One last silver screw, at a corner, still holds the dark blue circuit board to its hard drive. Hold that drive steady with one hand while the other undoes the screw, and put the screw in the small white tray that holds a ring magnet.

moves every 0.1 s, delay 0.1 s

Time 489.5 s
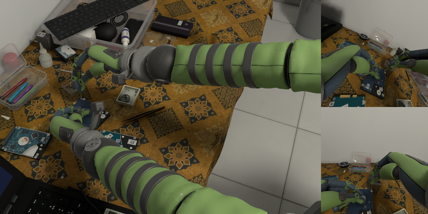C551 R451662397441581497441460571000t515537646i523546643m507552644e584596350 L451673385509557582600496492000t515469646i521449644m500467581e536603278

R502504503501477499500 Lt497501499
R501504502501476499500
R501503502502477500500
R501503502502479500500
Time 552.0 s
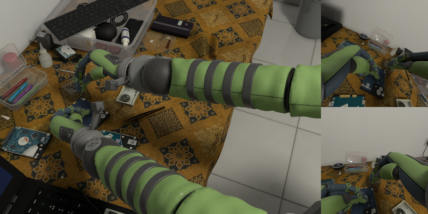C551 R451663396440580503454462580000t514538646i522547643m505553645e584606341 L451673385509557582600496491000t515469646i520449644m501468581e536603277

R503504504501478499500 L502502500
R503504504502477499500
R503504503502477499500
R502504503502477499500e502477570
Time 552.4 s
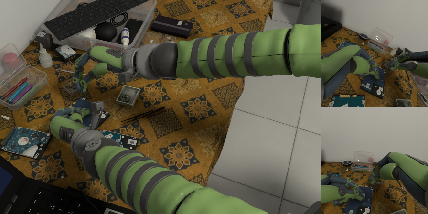C551 R452664397441580491436461566000t514538646i522547643m505553645e584594353 L451673385509557582600496492000t515469646i520449644m501468581e536603277

R502504503501477499500e503485576 Lt497501499
R502504502501477499500e505493581
R502504502501478499500e507501584 Li499500500
R502504502501479499500e508510583
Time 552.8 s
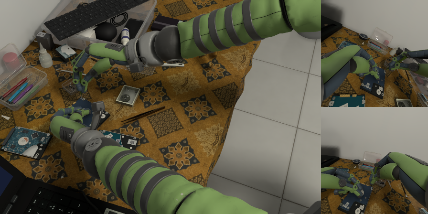C551 R452664397445581479422460547000t514539646i522547643m505554645e585587375 L451673385509557582600496491000t515468646i520449644m501468581e536603277

R502505501501483499500e508516572
R502504501500487499500e507519559
R502503501500491500500e507519548 Li500501500
R501502501500492500500e505519537
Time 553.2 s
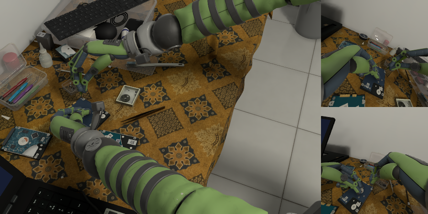C551 R452664397450582471414459532000t514539646i522547643m505554645e588589397 L451673385509557582600496491000t515468646i520449644m501468581e536603277

R502502500500492500500
R502502500500492500500e503518524
R502502502500490500500
R501502503501486500500
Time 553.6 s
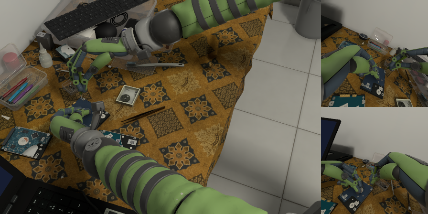C551 R452664397453582468412458524000t514539646i522547643m505553644e590594407 L451673385509557582600496491000t515468646i520449644m501468581e536603277

R501502502501481499500
R501502502502479499500
R502502501502482498500 Lt497502500
hold
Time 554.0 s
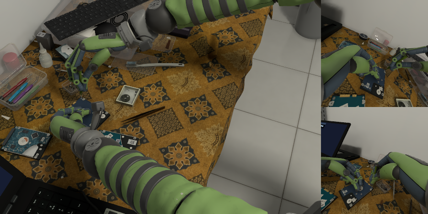C551 R452664398459582460409458506000t514539646i522547643m505553644e587599405 L451673385509557582600496491000t515468646i520449644m501468581e536603277

R503502499501494499500 Li500501500
hold
hold
R502502499
